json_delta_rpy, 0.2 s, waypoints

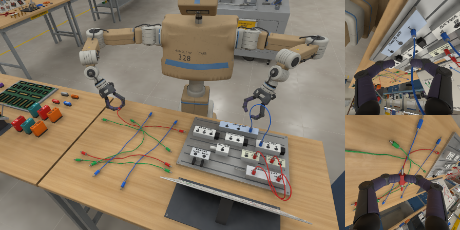R 388 -371 127, 15 52 -84, -11 85 51, 6, tips 0 -12 129, 0 11 130. L 350 293 140, 24 -39 -89, 84 54 -2, 31, tips 0 24 130, 0 -23 131. Base. Camera 1177 97 871, -72 -16 -68, -19 98 -4

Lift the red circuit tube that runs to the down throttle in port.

{"right": {"position": {"x": 13.0, "y": 22.4, "z": 37.4}, "rotation": {"roll": 9.8, "pitch": 5.7, "yaw": -9.0}, "grip": 0.00, "thumb": {"thumb_x": 0.0, "thumb_y": 14.2, "thumb_z": -9.1}, "index": {"index_x": 0.0, "index_y": -22.1, "index_z": -15.4}}, "left": {"position": {"x": 7.0, "y": -55.4, "z": 13.6}, "rotation": {"roll": 0.0, "pitch": 0.1, "yaw": -6.0}, "thumb": {"thumb_x": 0.0, "thumb_y": 0.3, "thumb_z": 0.7}, "index": {"index_x": 0.0, "index_y": -0.3, "index_z": 0.2}}}
